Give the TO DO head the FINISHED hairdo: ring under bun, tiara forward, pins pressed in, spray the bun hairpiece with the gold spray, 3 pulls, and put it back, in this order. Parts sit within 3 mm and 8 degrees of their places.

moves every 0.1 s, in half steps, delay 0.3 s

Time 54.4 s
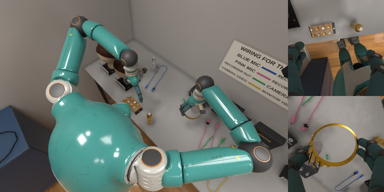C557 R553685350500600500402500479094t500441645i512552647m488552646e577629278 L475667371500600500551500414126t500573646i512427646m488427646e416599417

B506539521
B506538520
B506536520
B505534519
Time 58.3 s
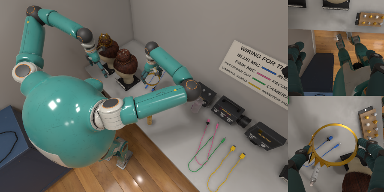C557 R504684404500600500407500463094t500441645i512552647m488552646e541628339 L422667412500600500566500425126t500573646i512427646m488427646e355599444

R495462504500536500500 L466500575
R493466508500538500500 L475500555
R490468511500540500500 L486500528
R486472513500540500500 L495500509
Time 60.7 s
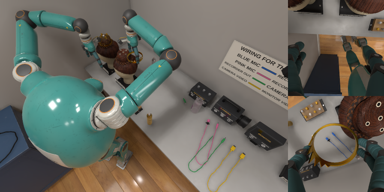C557 R476655428500600500473500596094t500441645i512552647m488552646e521613370 L413667432500600500567500425126t500573646i512427646m488427646e339603443

R472482526500538500500
R473484523501538502500
R473482523503538501500
R471482524502538499500
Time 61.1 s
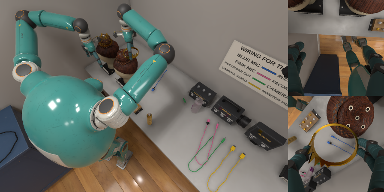C557 R470651433500600500501500600094t500441645i512552647m488552646e514609375 L413667432500600500566500425126t500573646i512427646m488427646e339603443

R472482526500538500500
R472484526500538500500
R475488522500538500500
R478494519500538500500
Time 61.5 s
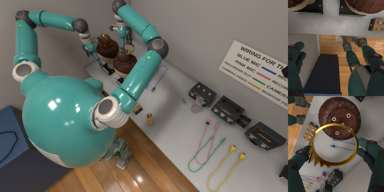C557 R464648439500600500530500595094t500441645i512552647m488552646e507607379 L413667432500600500567500425126t500573646i512427646m488427646e339603443

R481502517502538499500
R484510514502538499500e484494507
R489516509500538500500
R492520506500538500500
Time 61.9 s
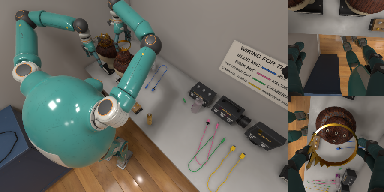C557 R459646443500600500556500583094t500441645i512552647m488552646e501605383 L413667432500600500566500425126t500573646i512427646m488427646e339603443

R494530505501538502500
R497534503500536500500
R501530502500530500500
R500520500500522500500
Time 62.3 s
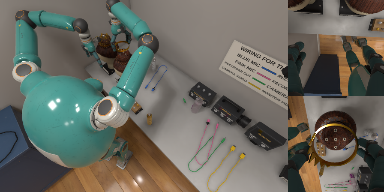C557 R457651445500600500577500564094t500441645i512552647m488552646e500606384 L413667432500600500566500425126t500573646i512427646m488427646e339603443

R500510500
R500504500
R500500500500500500500
hold
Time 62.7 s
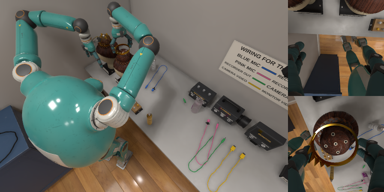C557 R457656445500600500586500550094t500441645i512552647m488552646e500608384 L413667432500600500567500425126t500573646i512427646m488427646e339603443

R500502500
R504510498501502502500
R505520498499506503500
R506524499
R503526501
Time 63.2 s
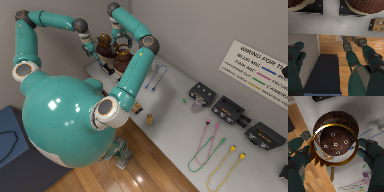C557 R458657445500600500587500550094t500441645i512552647m488552646e501609384 L413667432500600500567500425126t500573646i512427646m488427646e339603443

R500526500
R500528500
R500534500
R500538500e503512503
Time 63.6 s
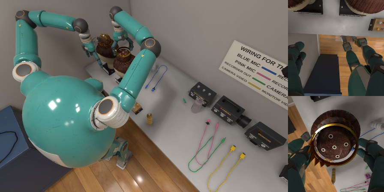C557 R458662445499600499588501548094t500441645i512552647m488552646e502612384 L413667432500600500567500425126t500573646i512427646m488427646e339603443

R500534500
R500526500
R500514500
hold
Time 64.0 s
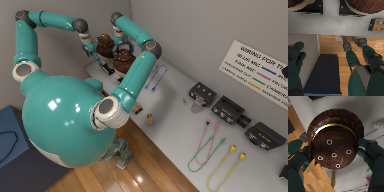C557 R458669445499600499588501548094t500441645i512552647m488552646e503615385 L413667432500600500567500425126t500573646i512427646m488427646e339604443

hold
hold
Rt500503500i500498500m500497500 Lt500491500i500510501m500510501
Rt500499500i500500501m500500501 Lt500487500i500513501m500513501
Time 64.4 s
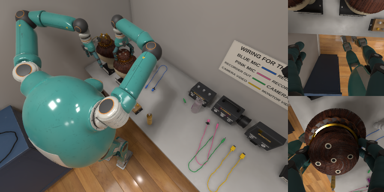C557 R458671445499600500588501548094t500441645i512552647m488552646e503616385 L413667432500600500567500425126t500573646i512427646m488427646e339603443

Rt500498500i500502500m500502500 Li500513500m500513500
Rt500497500i500503500m500503500 Lt500492500i500511500m500511500
Rt500496500i500504500m500504500 Lt500495500i500511500m500511500
Rt500494500i500510500m500510500 Lt500495500i500511500m500511500
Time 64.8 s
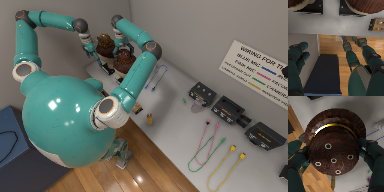C557 R458671445499600500588501548096t500439645i512553647m488553646e503616385 L413667432500600500567500425106t500562646i512439647m488439647e339604443

Rt500492500i500517499m500514500 Lt500495500i500511500m500511500
Rm500513500 Lt500493500i500511500m500511500
Rt500496500i500508500 Lt500492500i500512500m500511500
Ri500501500m500503500 Lt500491500i500512500m500512500
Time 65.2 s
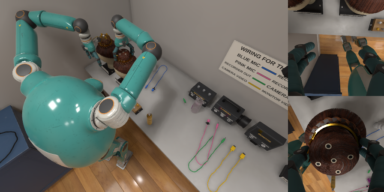C557 R458671445499600499588501548112t500433645i512562647m488562647e503616385 L413667432500600500566500425087t500556646i512452647m488452647e339604443

Rt500501500 Lt500491500i500512500m500512500
Rt500501500 Lt500491500i500512500m500512500
Lt500492500i500512500m500512500
Lt500489500i500513500m500513500
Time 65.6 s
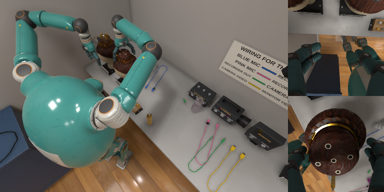C557 R458671445499600499588501548123t500429645i512569647m488570646e503616385 L413667432500600500566500425064t500546646i512465647m488465647e339603443

Lt500488500i500506500m500507500
Lt500488500i500506500m500506500
Lt500487500i500504500m500504500
Lt500498499i500502499m500502499
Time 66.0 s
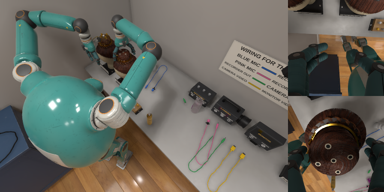C557 R458671445499600499588501548122t500430645i512569646m488570646e503616385 L413667432500600500567500425039t500534646i512478647m488478647e339603443

Lt500498499i500503499m500503499
Lt500497500i500501500m500501500
Lt500496500i500501500m500501500
Li500501500m500501500
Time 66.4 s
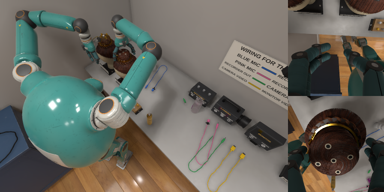C557 R458671445499600499588501548122t500430645i512569646m488570646e503616385 L413667432500600500567500425028t500526645i512482646m488481646e339603443

Lt500497500i500500501m500500501
Li500501500m500501500
R500486500
R500460500 Lt500498500i500500499m500500499
R500436500 Li500499500m500499500
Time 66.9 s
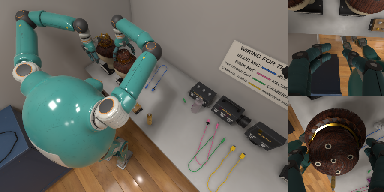C557 R458671445499600499588501548122t500430645i512569646m488570646e503616385 L413667432500600500567500425022t500521646i512482647m488482647e339603443

R499426498500498500500 Li500499500m500499500
R500434500499488498500
R500456500497474499500
R500476500497466499500
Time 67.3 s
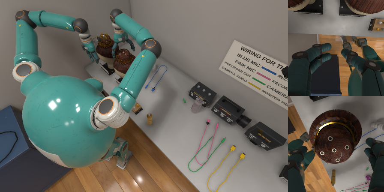C557 R458660445499600500587501549122t500430645i512569646m488570646e502610384 L413667432500600500567500425020t500519646i512482646m488482646e339603443

R502482499497462499500
R504484498499462498500
R505488498499462498500
R509492496499462498500e501492497 L511504491500494500500
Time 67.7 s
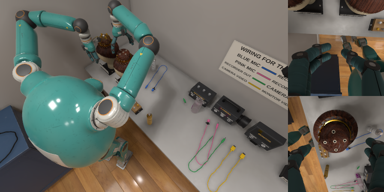C557 R458652445500600498574501567122t500430645i512569646m488570646e500608385 L413667432500600500567500425020t500519646i512482646m488482646e339604443

R511494495499462498500e503492497 L528514474500488500500
R514496496499462498500e506496495 L548526456500480500500
R517500494499462498500 L566534442500472500500e586498511
R518502492499462498500 L577538432500468500500e604500508
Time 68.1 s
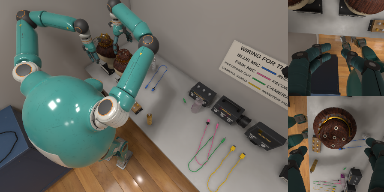C557 R460650444502600498552501585122t500430645i512569646m488570646e500606384 L416668429500600500570500428020t500519646i512482646m488482646e342603444

R518502492499462498500 L579540427500466500500e610506501
R518504492499462498500 L577540428499466498500e610510492
R518504492499462498500 L577540428499466498500
R516504493499462498500 L577542428500466500500
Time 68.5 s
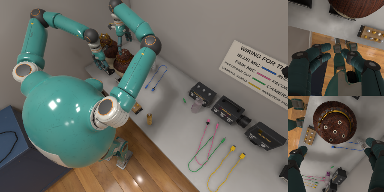C557 R464650442504600498526501597122t500430645i512569646m488570646e503607383 L431676416499600500584500445020t500519646i512482646m488482646e364604445

R518502492501462497500 L577540428500466500500
R518504492501462497500 L575542429499466498500
R518504492499462498500 L573546429499466498500
R518504492499462498500 L570556436499464498500
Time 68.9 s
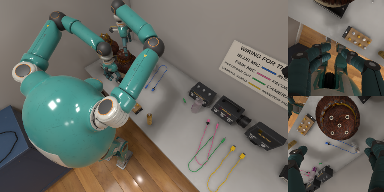C557 R468651441506600500498500600122t500430645i512569646m488570646e506608381 L447685400499600500595501468020t500519646i512482646m488482646e388607440

R518504492501462497500 L564568442499462498500
R518504492501462497500 L553582452500462500500
R518502492501462497500 L539592465500462500500
R518502492501462497500 L525588478501466497500
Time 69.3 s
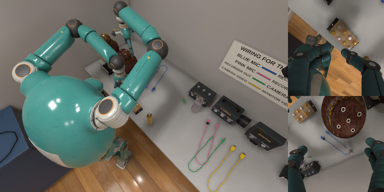C557 R472652439507600502469500595122t500430645i512569646m488570646e510609378 L462697386500600500600500494020t500519646i512482646m488482646e407615431

R518504492501462497500 L510572489501474497500
R516504493500462500500e519500483 L503546497500484500500
R519504494500462500500 L502520499
R518502492501462497500
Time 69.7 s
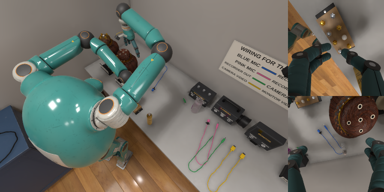C557 R476653437508600505444500583122t500430645i512569646m488570646e514610375 L468715381500600500598500518020t500519646i512482646m488482646e416627425

R518504492501462497500
R518504492502462499500
R521504493502462499500
R520504491502462499500
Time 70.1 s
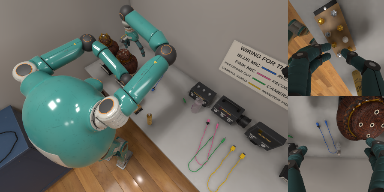C557 R480653436507599508423501563122t500430645i512569646m488570646e518611372 L469718381499600500598500521020t500519646i512482646m488482646e416628424

R518504492502462499500
R518504492502462499500
R518502492502462499500
R518504492502462499500
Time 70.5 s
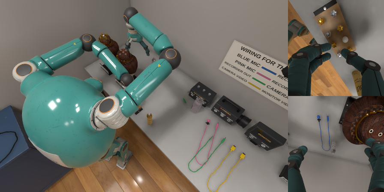C557 R484654434505599511408500539122t500430645i512569646m488570646e523613367 L469718381500600500598500521020t500519646i512482646m488482646e416628424

R520504491502460499500
R521504493502460499500
R519504494500462500500e515502480
R516504493501462502500
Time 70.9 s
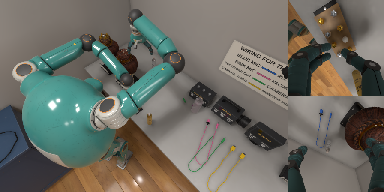C557 R488655432502599514401500511122t500430645i512569646m488570646e527615363 L469718381500600500598500521020t500519646i512482646m488482646e416628424

R516504493503462501500
R515508493503462501500
R513510494502462499500
R512512497502462499500
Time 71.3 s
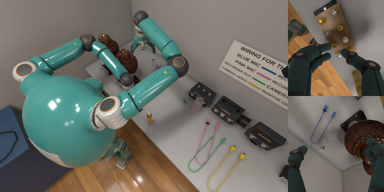C557 R491656431497599515402500482122t500430645i512569646m488570646e530616359 L469718381500600500598500521020t500519646i512482646m488482646e416628424

R508514499501462502500
R505514498501462502500
R504516498503462501500
R502518499503462501500
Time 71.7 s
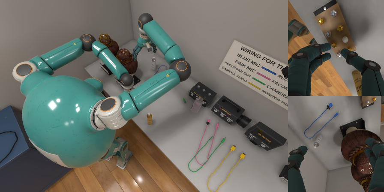C557 R494658430492599515411500455122t500430645i512569646m488570646e532619357 L469718381500600500598500521020t500519646i512482646m488482646e416628424

R502520499501462502500
R501522502501462502500
R501520502501462502500
R500520500501462502500e501508502
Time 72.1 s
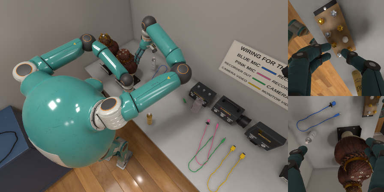C557 R494662430487598514427500432122t500430645i512569646m488570646e533623356 L469718381500600500598500521020t500519646i512482646m488482646e416628424

R500520500503462501500
R500518500501466502500
R500512500501474502500
R500508500500484500500
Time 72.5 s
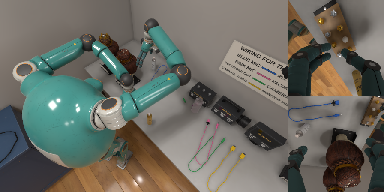C557 R494666430482598510449500414122t500430645i512569646m488570646e533625356 L469718381500600500598500521020t500519646i512482646m488482646e416629424

hold
hold
hold
hold
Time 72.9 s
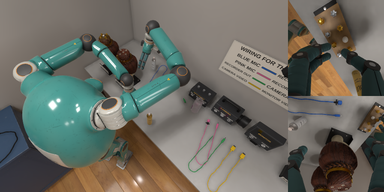C557 R494668430481598508461500408122t500430645i512569646m488570646e533627357 L469718381500600500598500521020t500519646i512482646m488482646e416628424

L496514500500500496500
L493528499501500493500e500506500
L495534498502500495500
L497530499
L500528500
L500524500
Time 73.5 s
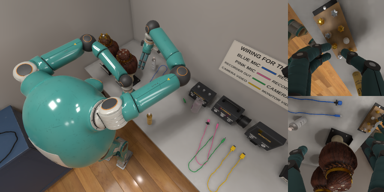C557 R494668430481598508461500408122t500430645i512569646m488570646e533627357 L468722381503600501598497521020t500519646i512482646m488482646e416630424

L500514500
hold
hold
L500500500
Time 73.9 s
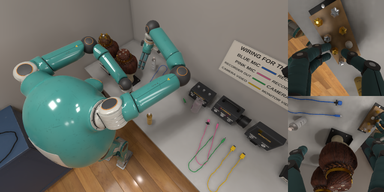C557 R494668430481598508461500408122t500430645i512569646m488570646e533627357 L467727380503600501598497521020t500519646i512482646m488482646e417633424

Lt500496500i500504500m500504500
Lt500495500i500505500m500505500
Lt500495500
Lt500495500i500505500m500505500
Lt500495500i500505500m500505500
Lt500495500i500505500m500505500
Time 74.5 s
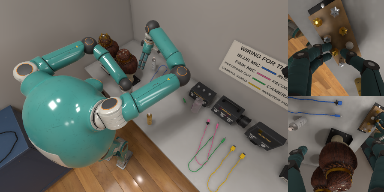C557 R494668430481598508461500408122t500430645i512569646m488570646e533627357 L468727381503600501598497521013t500516646i512485647m488485647e417633424

Lt500499500i500501500m500505500
Lt500498499i500502499m500501499
Lt500495497i500504498m500502498
Lt500495498i500503499m500501499
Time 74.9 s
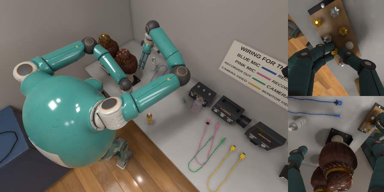C557 R494668430481598508461500408122t500430645i512569646m488570646e533627357 L468727381503600501598497521006t500512646i512489647m488490647e417633424

L500498500i500503499m500502499
L500480500
L500460500
L499446498
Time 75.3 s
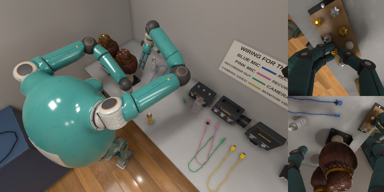C557 R494668430481598508461500408122t500430645i512569646m488570646e533627357 L468727381503600501598497521005t500511645i512489647m488490646e417633424

L497438499500502500500
L498418501500504500500
L500402500500506500500
L499394503501508502500
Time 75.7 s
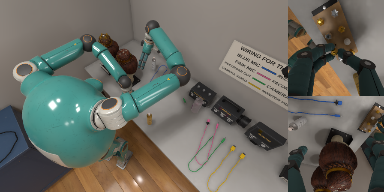C557 R494668430481598508461500408122t500430645i512569646m488570646e533627357 L467718380503600501598496521005t500511645i512489647m488490646e415626425

L497394508499508503500
L498396521499506503500i500504499
L497398532499506503500m500503499
L496404544500508500500
